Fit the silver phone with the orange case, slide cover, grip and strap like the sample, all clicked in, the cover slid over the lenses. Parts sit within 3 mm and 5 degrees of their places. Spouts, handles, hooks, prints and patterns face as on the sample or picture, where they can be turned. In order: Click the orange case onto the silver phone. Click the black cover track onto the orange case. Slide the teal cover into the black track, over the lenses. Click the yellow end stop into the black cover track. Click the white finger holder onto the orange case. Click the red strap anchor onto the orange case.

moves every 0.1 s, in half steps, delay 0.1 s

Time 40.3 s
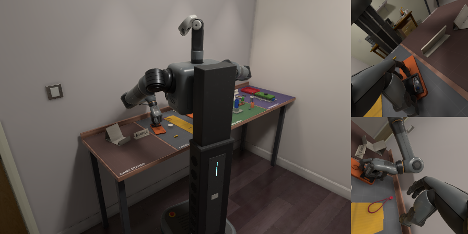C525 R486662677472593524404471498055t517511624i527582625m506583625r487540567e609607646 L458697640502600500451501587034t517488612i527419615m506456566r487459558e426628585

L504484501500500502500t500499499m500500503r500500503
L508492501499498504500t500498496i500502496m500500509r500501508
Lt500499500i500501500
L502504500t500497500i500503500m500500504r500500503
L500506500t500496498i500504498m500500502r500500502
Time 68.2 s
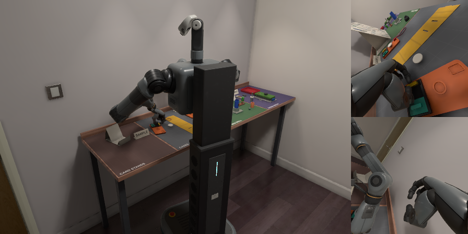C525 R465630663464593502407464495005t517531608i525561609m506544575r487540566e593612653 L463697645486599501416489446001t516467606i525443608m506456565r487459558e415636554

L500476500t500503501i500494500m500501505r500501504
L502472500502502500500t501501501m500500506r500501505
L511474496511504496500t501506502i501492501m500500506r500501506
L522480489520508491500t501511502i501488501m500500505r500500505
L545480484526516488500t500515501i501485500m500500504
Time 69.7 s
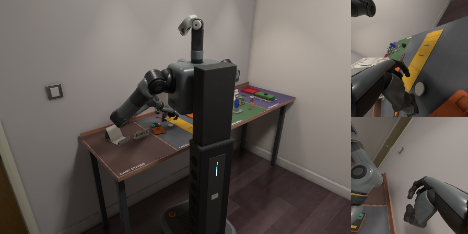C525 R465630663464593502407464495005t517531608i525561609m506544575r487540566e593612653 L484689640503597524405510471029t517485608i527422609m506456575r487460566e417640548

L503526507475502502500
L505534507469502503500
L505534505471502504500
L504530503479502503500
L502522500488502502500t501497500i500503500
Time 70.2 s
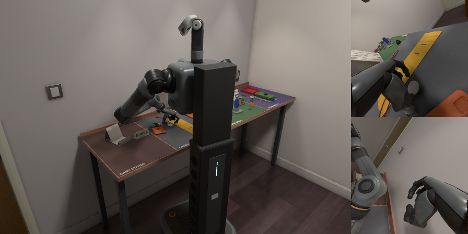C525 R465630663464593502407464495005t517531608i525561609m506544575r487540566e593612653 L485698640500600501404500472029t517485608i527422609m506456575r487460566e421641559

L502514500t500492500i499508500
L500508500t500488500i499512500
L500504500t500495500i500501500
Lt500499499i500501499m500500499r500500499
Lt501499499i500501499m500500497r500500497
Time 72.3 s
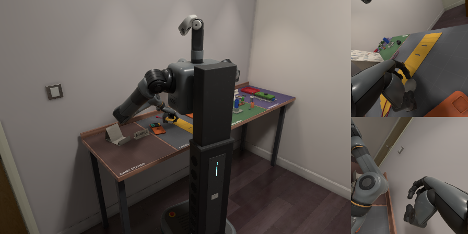C525 R465630663464593502407464495005t517531608i525561609m506544575r487540566e593612653 L481691638499599513405503468018t516477608i526430609m506455564r486457557e416638552

L439470459522486501500
L434476458514486500500
L437486462507486497500
L446494468503486494500
L461502478501490496500
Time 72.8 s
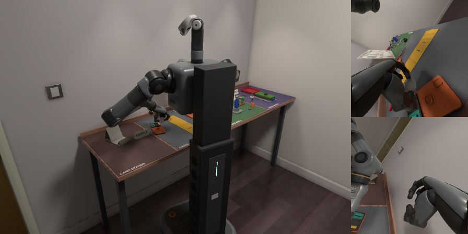C525 R465630663464593502407464495005t517531608i525561609m506544575r487540566e593612653 L466685629497597525410508458018t517477608i526430609m506455564r486457557e410631529

L473506488499494496500
L489504494498496498500
hold
hold
L502514502488500498500t502490497i499510496
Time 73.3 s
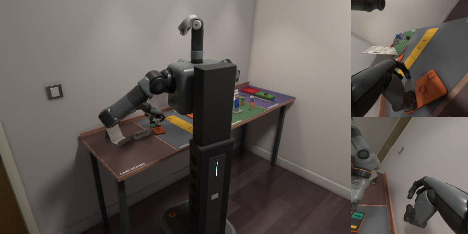C525 R465630663464593502407464495005t517531608i525561609m506544575r487540566e593612653 L461686626498597524412510454018t517477608i526430609m506455564r486457557e410629526

L503526505476500496500t503485495i499514494
L503532507470500496500t502486495i499513494r500500499
L503534507472500498500t502490497i499509496m500500499
L502530502480500499500t502492498i499507497
L502524500488500498500
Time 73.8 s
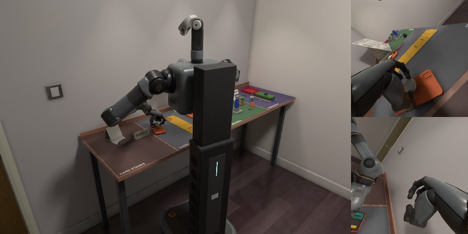C525 R465630663464593502407464495005t517531608i525561609m506544575r487540566e593612653 L462694627501600502412502452018t516477608i526430609m506455563r486457556e411633537

L502514498
L500510498
L500508498i500505499
L500508500t501494498i500503500
L500512498t501494498i500503500
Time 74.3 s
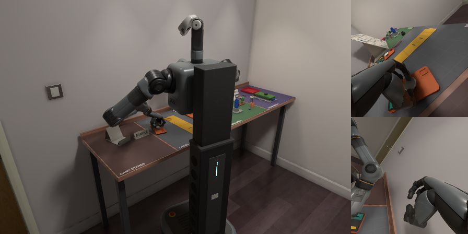C525 R465630662464593502407464495005t517531608i525561609m506544575r487540566e593612653 L462697627502600500412502452009t517472607i525438606m506455563r486457556e411634538

L500518498t501494498
L501520496t501491497i499504500
L501522496t501492498i500503502
L501524496t501494498i500502502
Lt501496499i500500503
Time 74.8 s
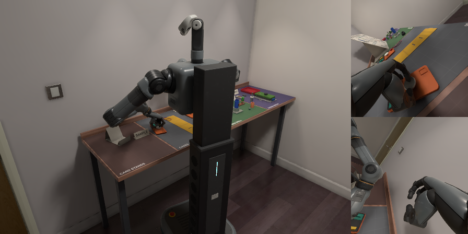C525 R465630662464593502407464495005t517531608i525561609m506544575r487540566e593612653 L462697627502600501412502452007t517471607i525440604m506455563r486457556e412634537

Lt501497499i500499503
Lt501498500i500498504m500500501r500500501
Rt500497499i500503500 L502522498t501499500i500497504m500500502r500501501
Rt500496499i500505500 L504514499t501502501i501494505m500501504r500501503
Rt500496500 L506504501t500508502i501487505m500500506r500501505
L506500501t501512502i502483505m500500506r500501505
L504496501t500511501i501482504m500500506r500501506
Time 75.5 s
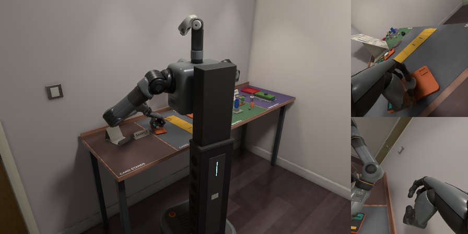C525 R465630663464593502407464495011t517527608i526566609m506544575r487540566e593612653 L462696627502600500412502452021t517480609i526430607m506455570r487459562e411634538

L500492498t500508501i501485503m500500505r500501505
L500488500t500503499i501492501m500501504r500501504
L500478500i500499500
R500504500502498500500 L498470502t500500499i500503500
R497522504508492499500 L491470509504500503500
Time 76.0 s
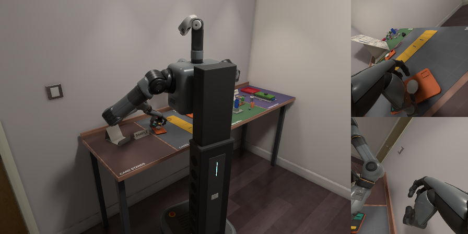C525 R465630663464593503407464493011t517527608i526566609m506544575r487540566e593612653 L462691627501600500412501452029t517485608i527421609m506456575r487460567e410632538

R495546509515486496500 L483472516508498503500
R491570519521480493500 L471470516510496503500e495492491
R486586526524474491500 L464468513512496504500
R485592530524472489500 L461468504514496504500
R485596530522470489500 L458470498514496504500
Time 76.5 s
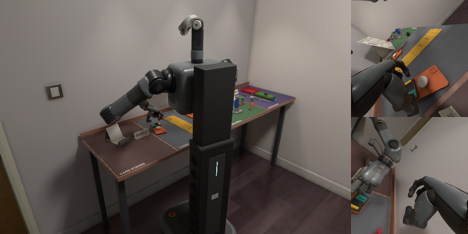C525 R462649669468594513408473470011t517527608i526566609m506544575r487540566e587614654 L454683630498599510414503450029t517485608i527422609m506456575r487460567e408629534

R485598530520468489500 L457472490514494504500
R487598530518468489500 L456476483515494506500
R488596528516468490500 L455480479515494506500
R488594527514468490500 L454482481514494504500
R489584523512472490500 L460486484512496504500
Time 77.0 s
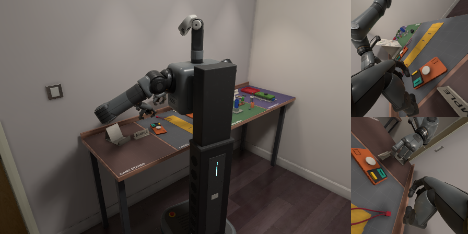C525 R458676676472594519420488440011t517527608i526566609m506544575r487540566e573619655 L442677627492597523416506446029t517485608i527422609m506456575r487460567e406621521

R491572517509476491500 L467490489510496503500
R496550512507482493500 L479494493508498501500
R499530508505490497500 L488496496506498501500
R499514504502496498500 L494498499
L498500500
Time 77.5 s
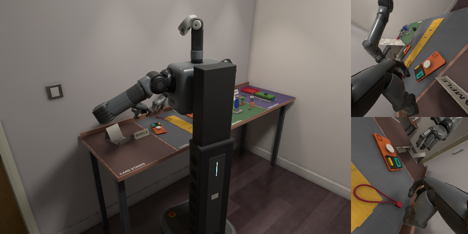C525 R456688679474595520430496429011t517527608i526566609m506544575r487540566e563622654 L436675625490595529417508444029t517485608i527422609m506456575r487460567e407619516

hold
hold
R498514500496500497500
R494528501493500495500
R492534501491500493500
R492534501491500493500
